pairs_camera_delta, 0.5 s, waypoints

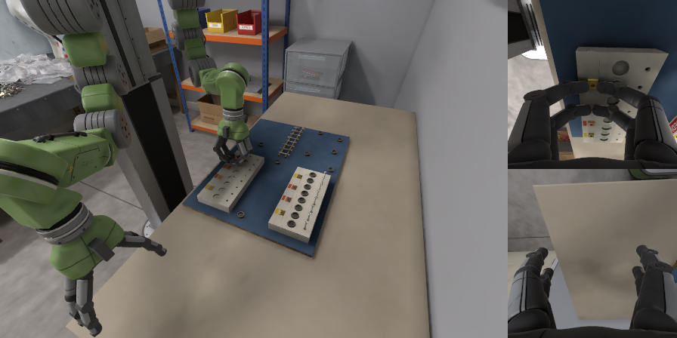R -235 205 424, 19 79 58, 45 -60 67, 126, tips 18 -74 147, 18 74 147, -18 74 147, -18 -74 147. L -68 -25 764, -4 85 53, 90 26 -35, 8, tips 18 12 131, 18 -12 131, -18 -8 129, -18 8 129. Base. Camera 516, -3 -75 -66

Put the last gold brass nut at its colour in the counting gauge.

R: position x=+0 y=+0 z=+0 | L: position x=+0 y=+0 z=+1 grip=+7 thumb thumb_x=+0 thumb_y=+4 thumb_z=-1 index index_x=+0 index_y=-3 index_z=+0 middle middle_x=+0 middle_y=-6 middle_z=+0 ring ring_x=+0 ring_y=+6 ring_z=+0 | base forward=+0 left=+0 turn_left=+0.0
